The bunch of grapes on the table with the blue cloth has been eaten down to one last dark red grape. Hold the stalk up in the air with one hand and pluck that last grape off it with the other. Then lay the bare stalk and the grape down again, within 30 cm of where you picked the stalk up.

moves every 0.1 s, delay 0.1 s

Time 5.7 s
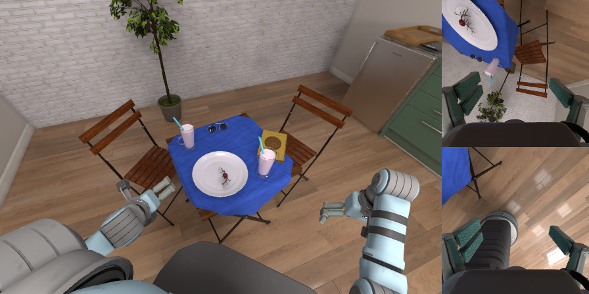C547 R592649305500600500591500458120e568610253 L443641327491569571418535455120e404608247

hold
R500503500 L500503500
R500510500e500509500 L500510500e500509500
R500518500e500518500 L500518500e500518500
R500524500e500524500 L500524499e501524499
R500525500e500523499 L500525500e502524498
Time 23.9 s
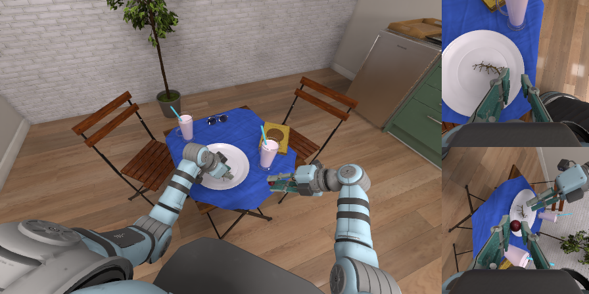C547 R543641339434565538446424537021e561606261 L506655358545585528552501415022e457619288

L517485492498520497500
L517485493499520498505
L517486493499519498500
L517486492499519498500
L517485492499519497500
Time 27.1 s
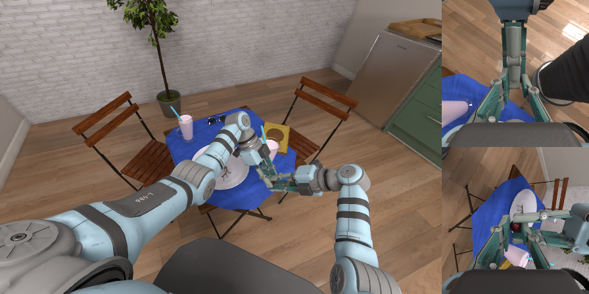C547 R543641339434565537446424537029e561606261 L540640341551579465447496415021e483594308

hold
R504496498
R509491494
R514486491 L496501502500498500500
R516484490500500500500 L489504507501494501500
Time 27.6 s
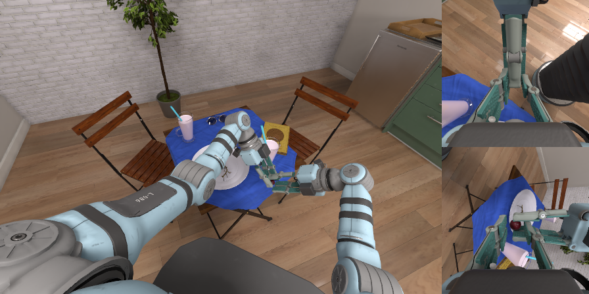C547 R546639338434565538446424537033e563606260 L540640341551579465447496415022e482594308

R516484490 L481507512502490503500
R512488493 L474510517503487504500
R507492496 L468512521503484505500
R502496498 L465513522503483505500
R500499499 L464514523503483505500
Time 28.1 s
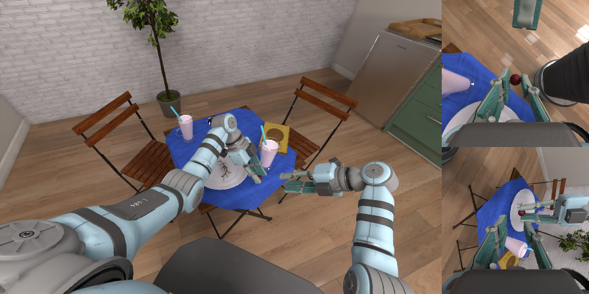C547 R552632334434565538446424537033e567607258 L527645350552583480468497405022e472603306

L465514523504482505500
L465513522504482506500
L464513523504482506500
L464513523503482506500
L464513523503482506500
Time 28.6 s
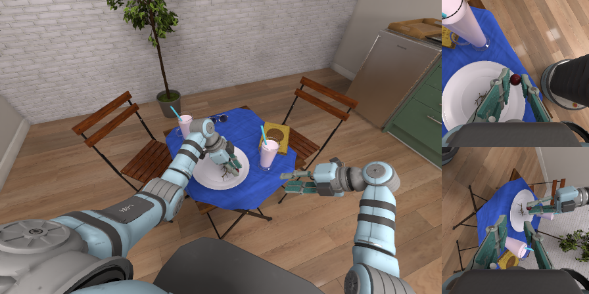C547 R552632334434565538446424537033e567607258 L508652362547588502501502400022e460607304

L463514524504481506500
L464514523504481506500
L467515521504483505500
L472517518503486504500
L480520514503490504500
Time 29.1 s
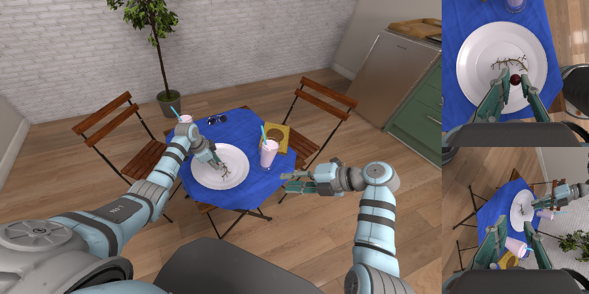C547 R552632334434565538446424537033e567607258 L489660374535592520532509406022e453608305

L491525509502494503500
L498527504
L502525501
L503519501
L502513500
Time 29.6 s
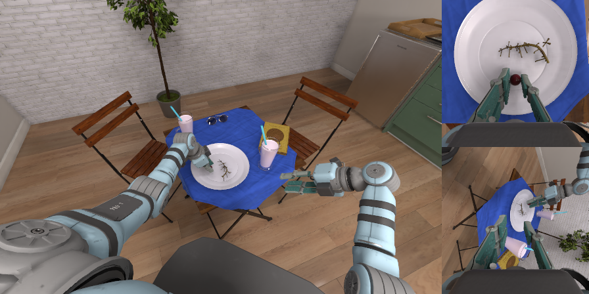C547 R552632334434565538446424537033e567607258 L485673378530592524539511409022e455605307

L501506500501500500510
hold
hold
hold
hold
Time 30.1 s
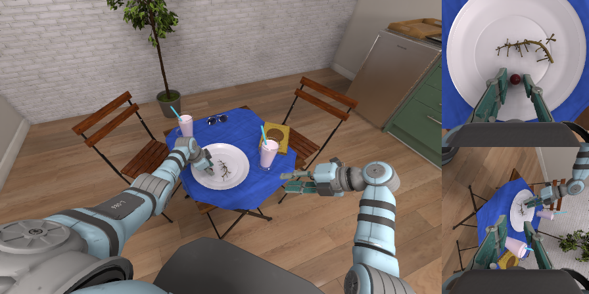C547 R552632334434565538446424537033e567607258 L485675378530592525539512409032e456605307

hold
L498491497
L495482495
L492475493
L491471493
L491467493
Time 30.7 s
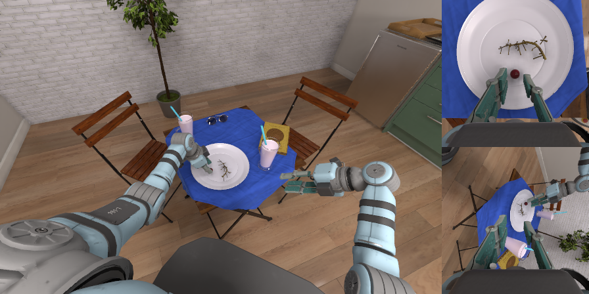C547 R552632334434565537446424537033e567607258 L483665375530592526539513409032e450610302

L492463494
L493463494
L494466495
L495473496
L496480497
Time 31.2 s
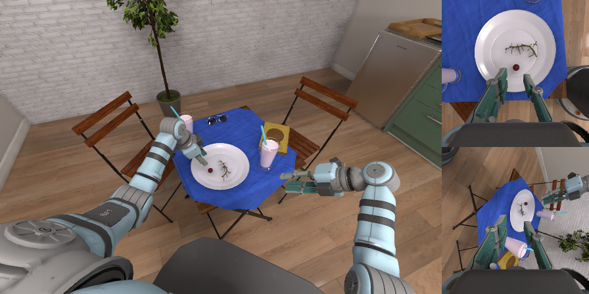C547 R552632334434565538446424537033e567607258 L479647372530592526539513409032e443609302

L498490499
L499497500
hold
hold
hold
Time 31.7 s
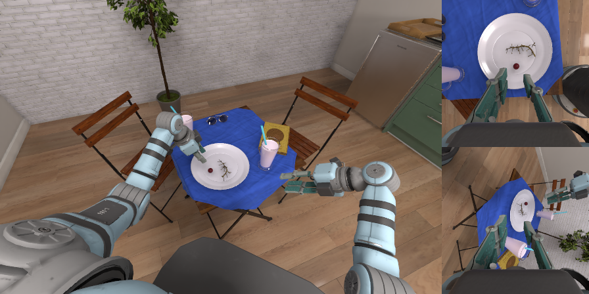C547 R552632334434565538446424537033e567607258 L478645372530592525539512409032e442608302

hold
hold
hold
hold
hold
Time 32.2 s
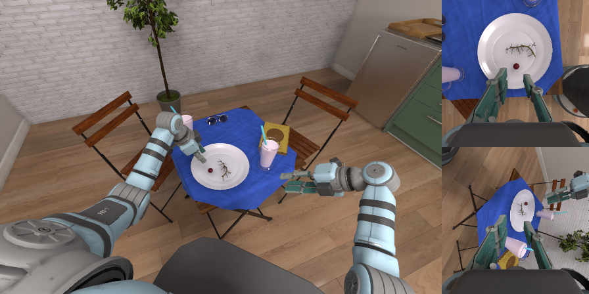C547 R552632334434565538446424537033e567607258 L478645372530592525539512409032e443608303

hold
hold
hold
hold
hold
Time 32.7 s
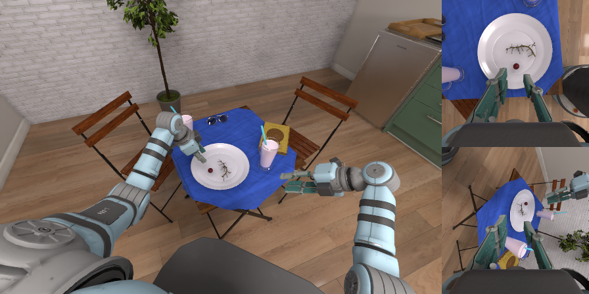C547 R552632334434565538446424537033e567607258 L478645372530592525539512409032e443608303

done
